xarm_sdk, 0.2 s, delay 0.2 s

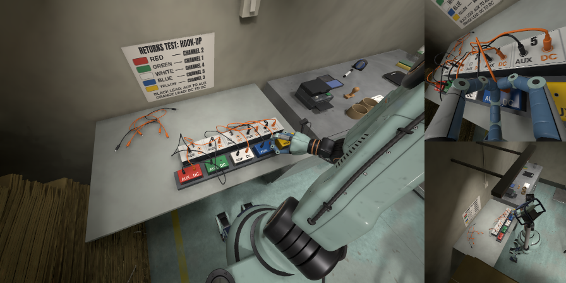R 290 -175 966, 72 50 -48, -16 -56 -81, 1, tips 0 -4 133, 11 7 132, -7 5 133. Base. Camera 39 189 1503, 51 -17 -85, -31 -95 0
arm.set_servo_cartesian([290.1, -174.8, 965.5, -120.6, -19.1, -44.6])
arm.set_gripper_position(5)
arm.move_thumb(0.0, -3.7, 133.4)
arm.move_index(10.8, 6.6, 132.3)
arm.move_middle(-7.4, 4.7, 132.9)
base.move(0.0, 0.0, 0.0)

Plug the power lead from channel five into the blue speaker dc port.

arm.set_servo_cartesian([289.4, -171.8, 961.4, -120.6, -19.0, -44.5])
arm.set_gripper_position(0)
arm.move_thumb(0.0, 6.3, 126.3)
arm.move_index(0.7, 0.5, 124.2)
arm.move_middle(3.7, -2.3, 123.8)
